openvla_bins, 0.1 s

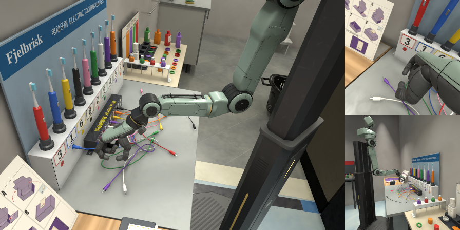R -228 173 964, -10 93 35, -99 -10 -1, 11, tips 22 35 129, 24 78 130, 7 52 90, -13 48 80. Base. Camera 844, 11 -79 -60

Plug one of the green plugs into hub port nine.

132 119 131 130 115 117 26 128 128 128 128 128 128 128 128 128 128 128 128 128 128 128
